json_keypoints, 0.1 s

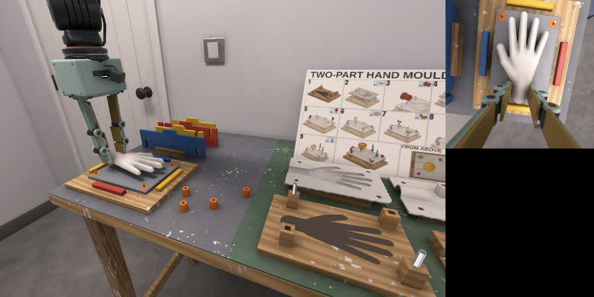R 750 292 72, 0 -1 -100, -77 63 0, 35. Camera 164 131 308, 88 -24 -41, -27 -96 -2
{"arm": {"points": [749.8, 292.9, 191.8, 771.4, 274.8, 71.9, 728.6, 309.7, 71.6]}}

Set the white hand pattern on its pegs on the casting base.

{"arm": {"points": [750.3, 291.4, 190.6, 758.1, 285.0, 70.6, 742.6, 297.7, 70.6]}}
